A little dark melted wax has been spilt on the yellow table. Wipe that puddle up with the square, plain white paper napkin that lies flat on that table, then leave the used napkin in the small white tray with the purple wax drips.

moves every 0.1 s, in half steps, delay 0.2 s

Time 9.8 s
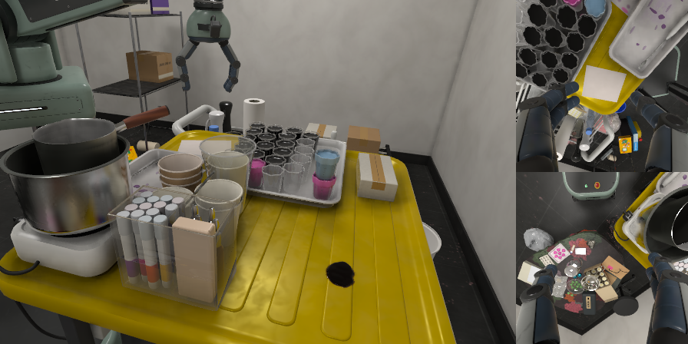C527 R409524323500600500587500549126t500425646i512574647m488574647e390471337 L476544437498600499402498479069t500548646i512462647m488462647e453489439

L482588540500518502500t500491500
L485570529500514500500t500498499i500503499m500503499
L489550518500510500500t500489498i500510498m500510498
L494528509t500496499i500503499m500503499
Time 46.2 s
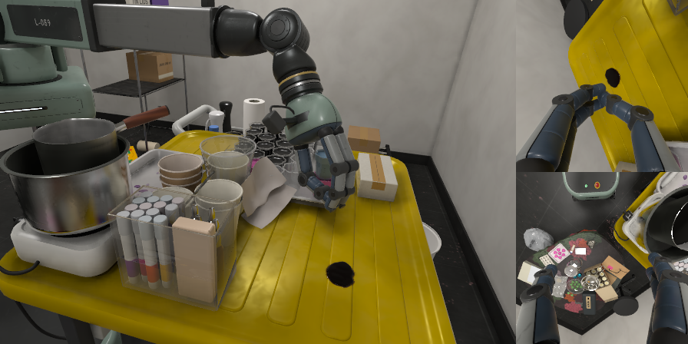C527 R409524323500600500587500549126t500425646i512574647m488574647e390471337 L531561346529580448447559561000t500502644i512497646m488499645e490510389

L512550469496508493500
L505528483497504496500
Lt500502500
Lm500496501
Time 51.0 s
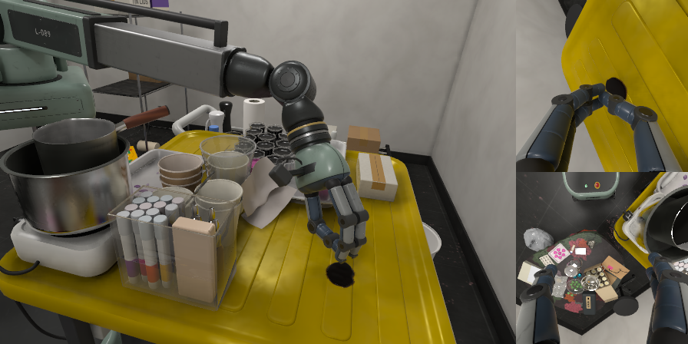C527 R409524323500600500587500549126t500425646i512574647m488574647e390471337 L535574338529577443454564562000t500504642i512496646m488496646e494524384

hold
Lt500496498i500504498m500504498
Lt500486492i500512494m500512494
Lt500478486i500518490m500519490
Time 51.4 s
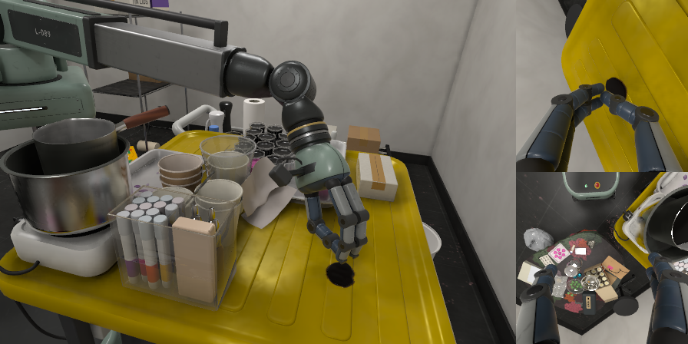C527 R409524323500600500587500549126t500425646i512574647m488574647e390471337 L535574338529577443454564562000t500506642i512496646m488496646e494524384

Lt500486491i500512493m500513493
Lt500494497i500506497m500506497
Lt500501501i500501500m500501500
Lt500506503i500496502m500497502
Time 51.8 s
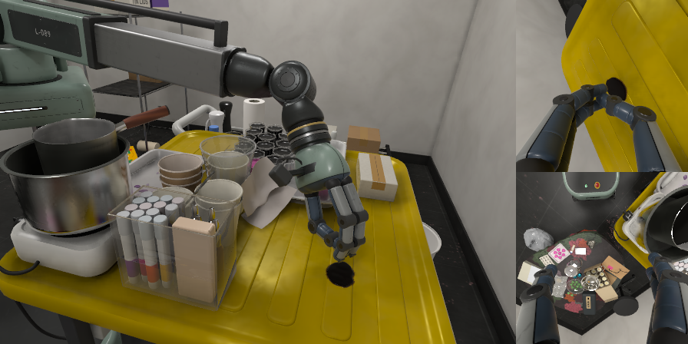C527 R409524323500600500587500549126t500425646i512574647m488574647e390471337 L535574338529577443454564562000t500501640i512499645m488499645e494524384

hold
Lm500498501
hold
hold
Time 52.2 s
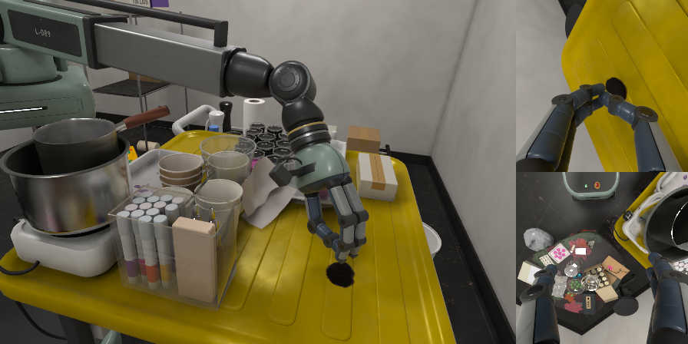C527 R409524323500600500587500549126t500425646i512574647m488574647e390471337 L535574338529577443454564562000t500504642i512496646m488497646e494524384

hold
Lt500497498i500504498m500503498
Lt500487492i500512494m500511494
Lt500479487i500519490m500518490
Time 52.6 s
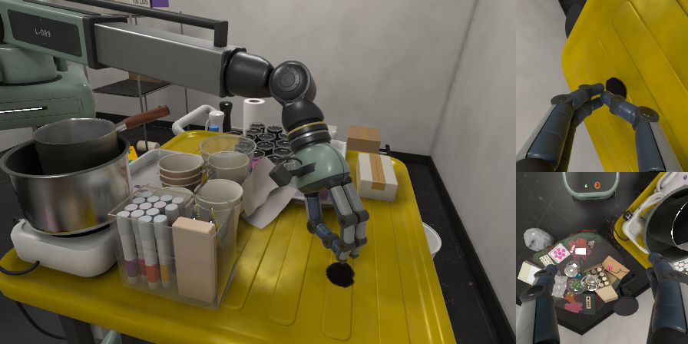C527 R409524323500600500587500549126t500425646i512574647m488574647e390471337 L535574338529577443454564562000t500506642i512496646m488496646e494524384

Lt500484491i500514493m500514493
Lt500493496i500507497m500507497
Lt500499499i500502499m500502499
Lt500505502i500497501m500497501
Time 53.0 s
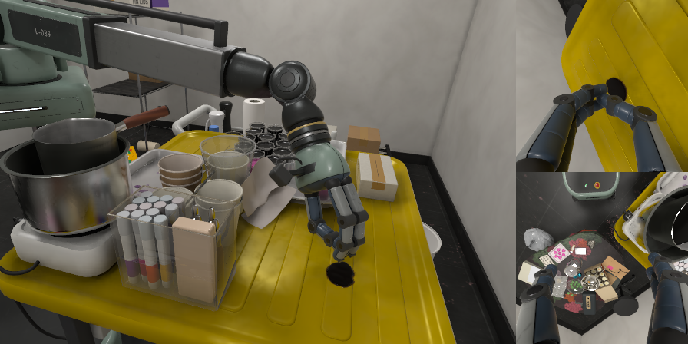C527 R409524323500600500587500549126t500425646i512574647m488574647e390471337 L535574338529577443454564562000t500501640i512500645m488499645e494524384

Lt500505502i500497501m500496501
Lm500497501
Lt500504502i500498501m500498501
hold
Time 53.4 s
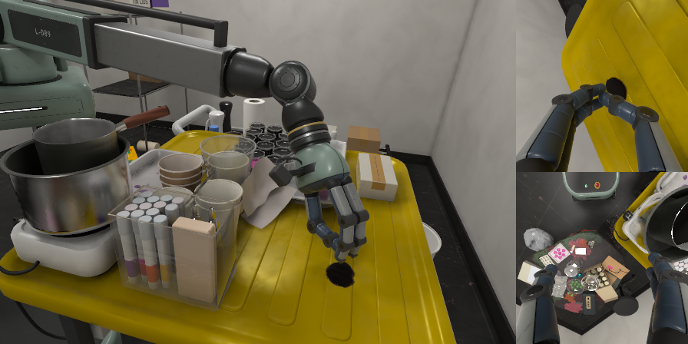C527 R409524323500600500587500549126t500425646i512574647m488574647e390471337 L535574338529577443454564562000t500504641i512497646m488497646e494524384

Lt500502501
Lt500493497i500506497m500506497
Lt500482491i500514493m500514493
Lt500477486i500519489m500519489
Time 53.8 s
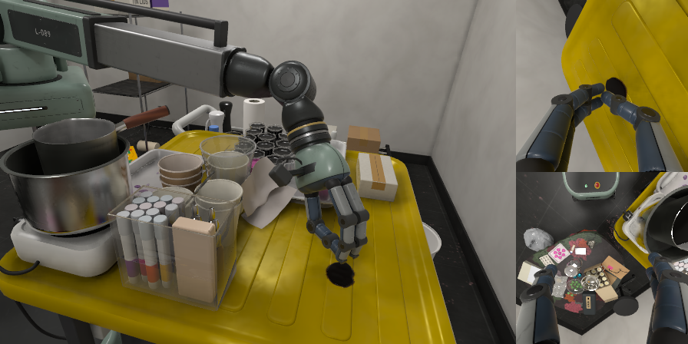C527 R409524323500600500587500549126t500425646i512574647m488574647e390471337 L535574338529577443454564562000t500506642i512496646m488496646e494524384

Lt500484491i500514493m500514493
Lt500493496i500508496m500508496
Lt500499499i500502499m500502499
Lt500505502i500497501m500498501
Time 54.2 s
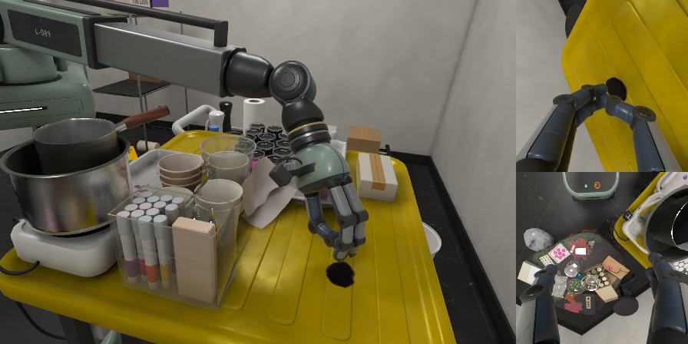C527 R409524323500600500587500549126t500425646i512574647m488574647e390471337 L535574338529577443454564562000t500500640i512499645m488499645e494524384

Lt500505502i500497501m500497501
Li500498501m500498501
hold
Lm500499501
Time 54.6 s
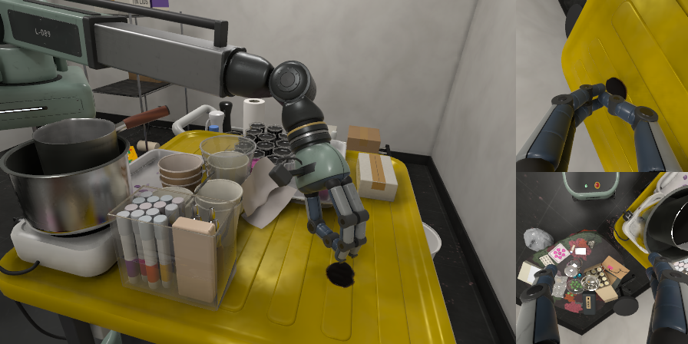C527 R409524323500600500587500549126t500425646i512574647m488574647e390471337 L535574338529577443454564562000t500504641i512497646m488497646e494524384

hold
hold
Lt500501501
hold
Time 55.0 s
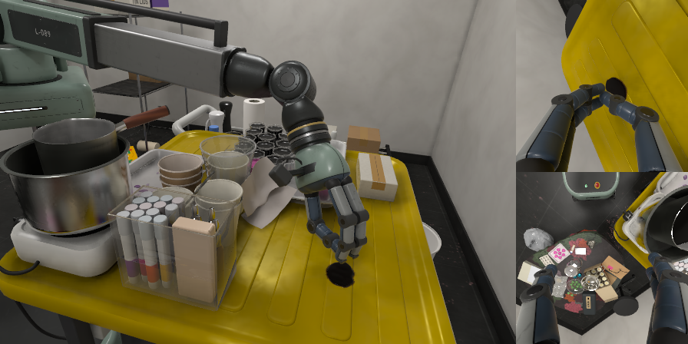C527 R409524323500600500587500549126t500425646i512574647m488574647e390471337 L535574338529577443454564562000t500505642i512496646m488496647e494524384

Lt500493497i500506497m500506497
Lt500484491i500513493m500514493
Lt500486493i500512494m500512494
Lt500495497i500506497m500506497
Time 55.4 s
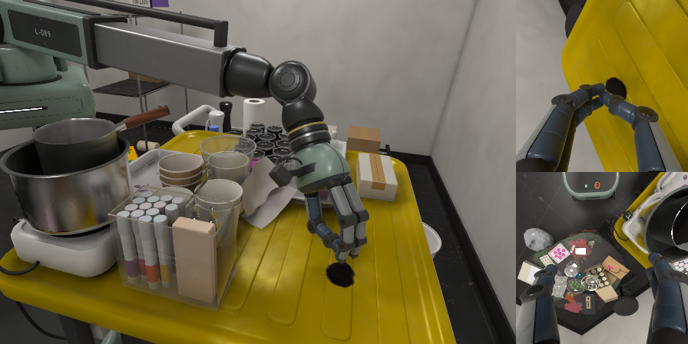C527 R409524323500600500587500549126t500425646i512574647m488574647e390471337 L535574338529577443454564562000t500504642i512497646m488497646e494524384

Lt500502501i500500501m500501500
Lt500504502i500498501m500498501
hold
Lt500502501
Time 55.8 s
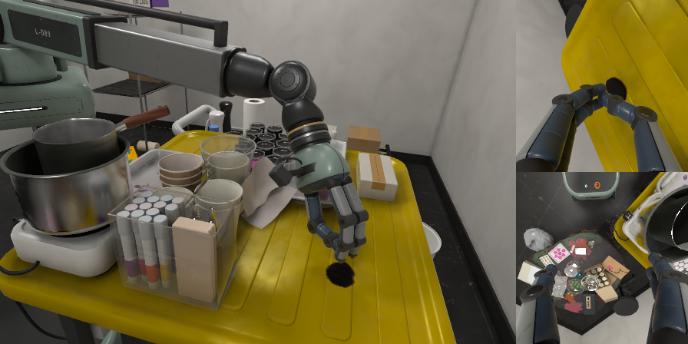C527 R409524323500600500587500549126t500425646i512574647m488574647e390471337 L535574338529577443454564562000t500504642i512497646m488497646e494524384

hold
hold
hold
hold
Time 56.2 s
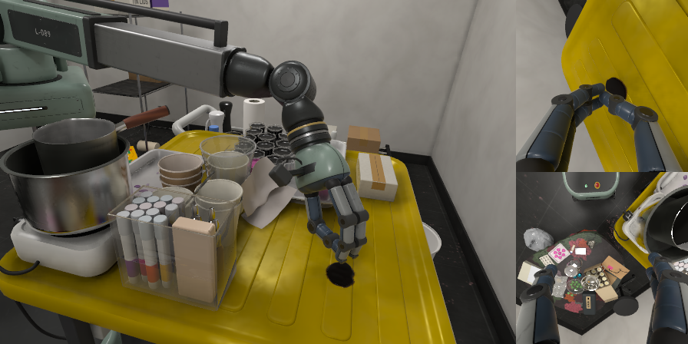C527 R409524323500600500587500549126t500425646i512574647m488574647e390471337 L535574338529577443454564562000t500505642i512496646m488496647e494524384

Lt500501501i500501500m500501500
L498496500i500500501m500501500
L497490505503494504500t500508502i500493501m500493501
L494484511505488507500t500520502i500483501m500484501
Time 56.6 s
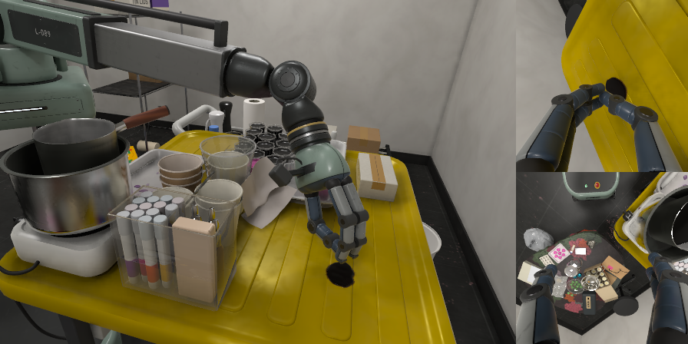C527 R409524323500600500587500549126t500425646i512574647m488574647e390471337 L535574338529577443454564562000t500505642i512496646m488496647e494524384

L489474518511478514500t500524502i500476500m500478500
L485468525514472520500t500519501m500481500
L484460530514466522500t500510500
L484460532517464523500t500503500
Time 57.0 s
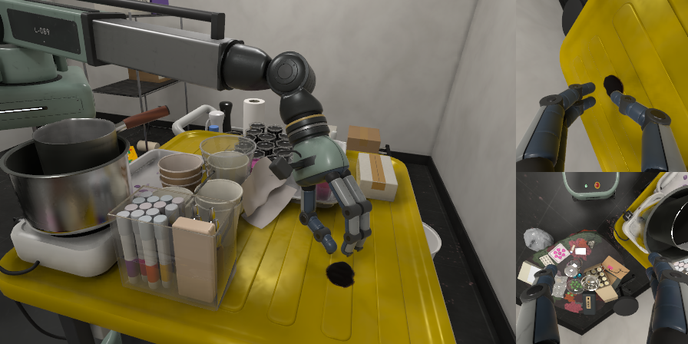C527 R409524323500600500587500549126t500425646i512574647m488574647e390471337 L534571341530580448446559560028t500525645i512479647m488480647e493521384

L484460532517464523500
L484464532517464525500
L482466532517464525500m500500499
L482470534517464523500
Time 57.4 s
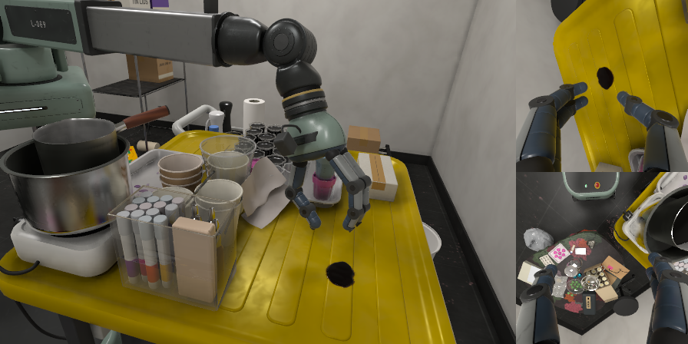C527 R409524323500600500587500549126t500425646i512574647m488574647e390471337 L531565347527588462427545552042t500530645i512471647m488472647e492512381

L480472535517464523500t500499501i500501500
L480476535515464524500
L480478535515466524500
L481480536515466524500
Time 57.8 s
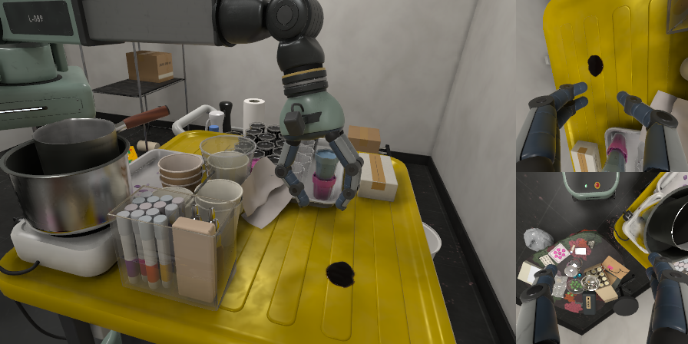C527 R409524323500600500587500549126t500425646i512574647m488574647e390471337 L528561353521595476412529538041t500530645i512471647m488472646e493505379

L479484537517466523500
L479486539517466523500
L477488539517468523500
L479490539514468522500
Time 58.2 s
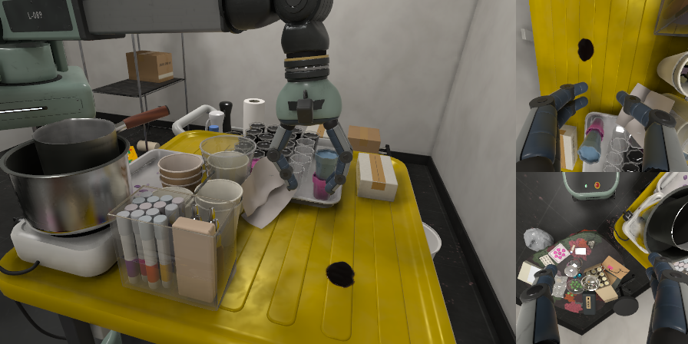C527 R409524323500600500587500549126t500425646i512574647m488574647e390471337 L524558360510599490402512519040t500529646i512472647m488472646e496499378

L479492537514468522500
L480492535514470520500
L485494527511478516500
L489494518508484511500
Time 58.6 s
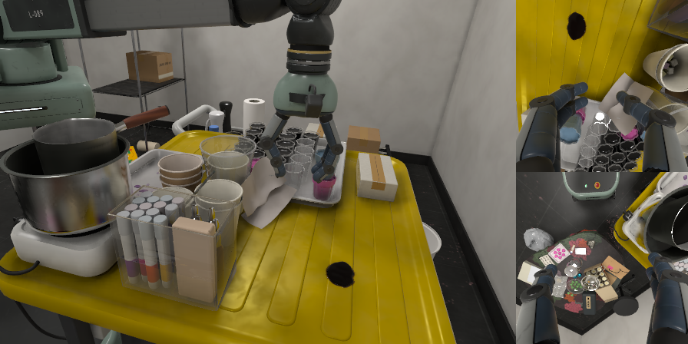C527 R409524323500600500587500549126t500425646i512574647m488574647e390471337 L520556367498600499400498500040t500529646i512472647m488472646e499497379

L494496509
hold
hold
L498498500
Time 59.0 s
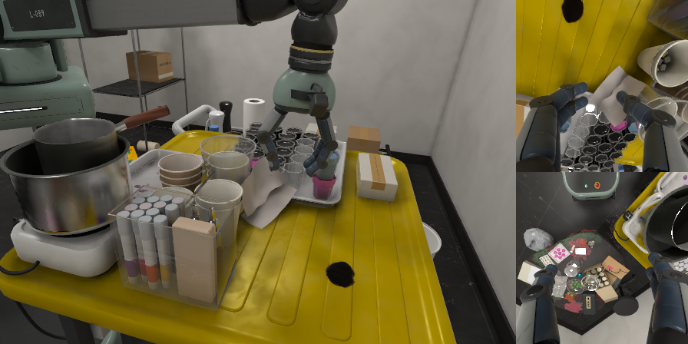C527 R409524323500600500587500549126t500425646i512574647m488574647e390471337 L519556369494600502400494493040t500529646i512472647m488472646e500497379

hold
hold
hold
hold
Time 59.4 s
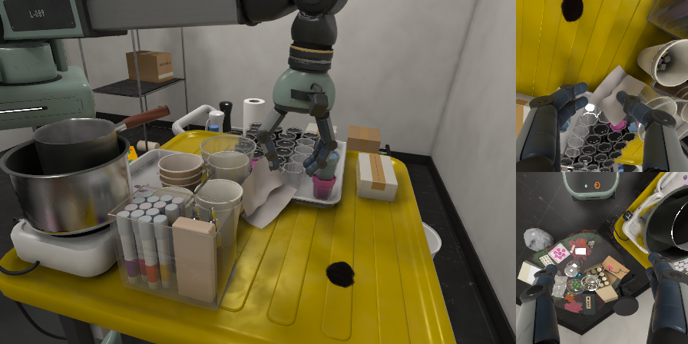C527 R409524323500600500587500549126t500425646i512574647m488574647e390471337 L519556370494600502400494493040t500529646i512472647m488472646e500497379

hold
hold
hold
hold
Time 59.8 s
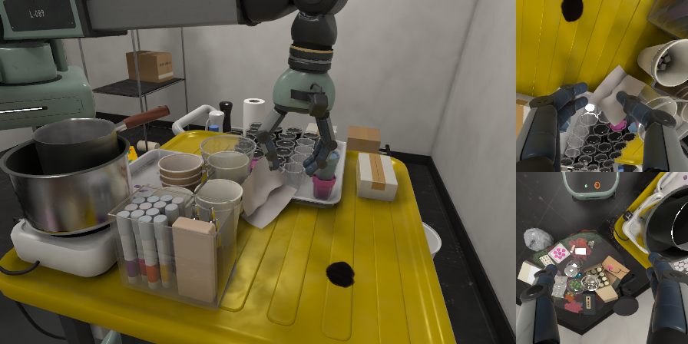C527 R409524323500600500587500549126t500425646i512574647m488574647e390471337 L519556370494600502400494493040t500529646i512472647m488472646e500497379

hold
hold
hold
hold
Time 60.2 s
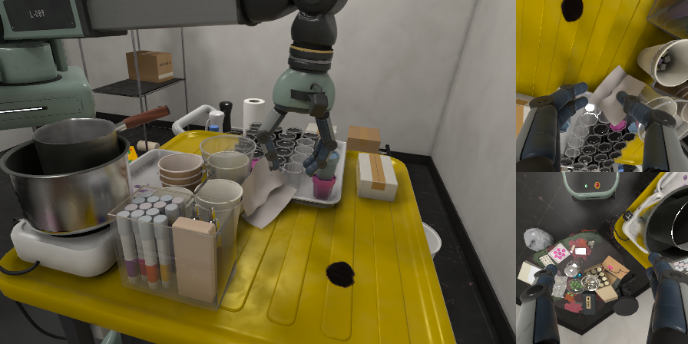C527 R409524323500600500587500549126t500425646i512574647m488574647e390471337 L519556370494600502400494493040t500529646i512472647m488472646e500497379

hold
hold
hold
hold
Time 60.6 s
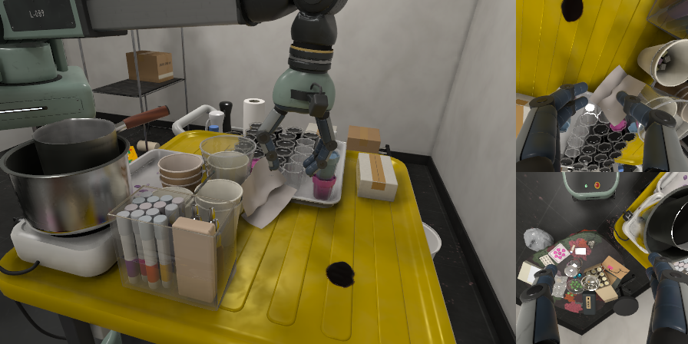C527 R409524323500600500587500549126t500425646i512574647m488574647e390471337 L519556370494600502400494493040t500529646i512472647m488472646e500497379

hold
hold
hold
hold
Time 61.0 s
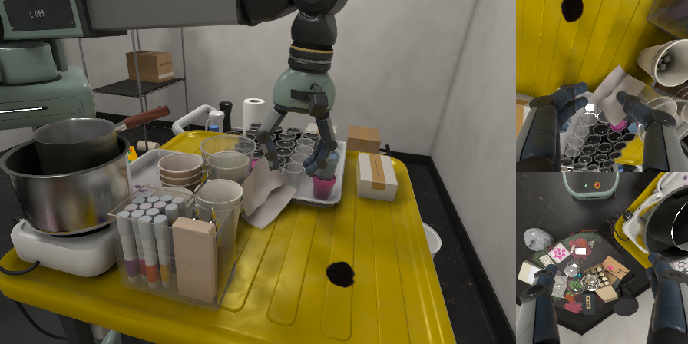C527 R409524323500600500587500549126t500425646i512574647m488574647e390471337 L519556370494600502400494493040t500529646i512472647m488472646e500497379

hold
hold
hold
hold
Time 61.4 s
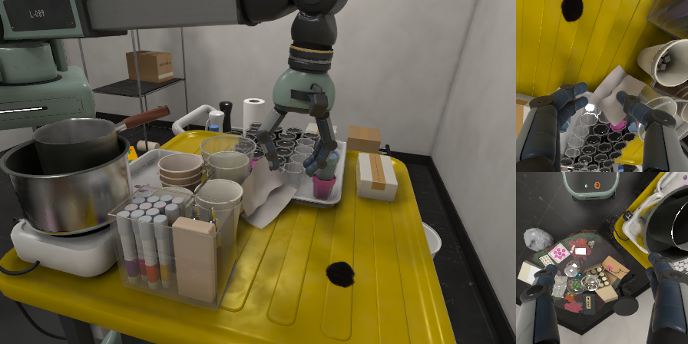C527 R409524323500600500587500549126t500425646i512574647m488574647e390471337 L519556370494600502400494493040t500529646i512472647m488472646e500497379

hold
hold
hold
hold
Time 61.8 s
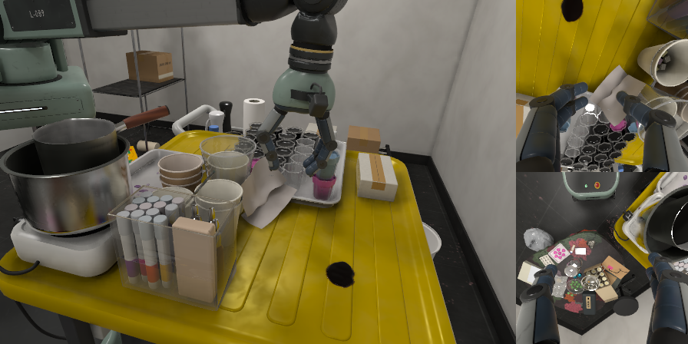C527 R409524323500600500587500549126t500425646i512574647m488574647e390471337 L519556370494600502400494493040t500529646i512472647m488472646e500497379

hold
hold
hold
hold
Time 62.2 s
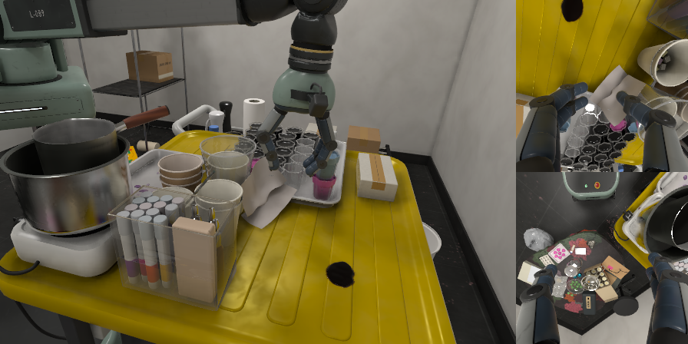C527 R409524323500600500587500549126t500425646i512574647m488574647e390471337 L519556370494600502400494493040t500529646i512472647m488472646e500497379

hold
hold
hold
hold
